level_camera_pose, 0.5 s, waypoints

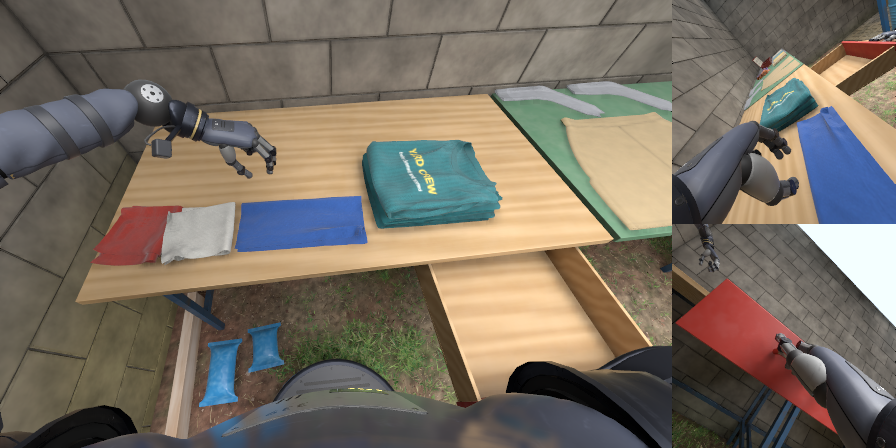R 468 697 -22, -11 51 86, -9 -86 50, 0, tips 64 96 80, 23 82 106, 4 84 111, -13 80 107, -31 103 103. L -178 414 439, 21 98 4, -95 21 -21, 34, tips 15 -22 124, 23 -71 125, 6 -71 125, -10 -40 66, -21 -39 59. Base. Head -5 55. Camera 1371, 0 82 57, 100 0 0
R617674245489551586491414550000t500500500i500500500m500500500r500500500l500500500 L455603360521598504405521479034t500500500i500500500m500500500r500500500l500500500 B500500500 E500500

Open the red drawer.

R618675239488550586494413549000t499501499i500498499r500499499l497500501 L456603359521598504405521479034m500499500r500500499 E501500
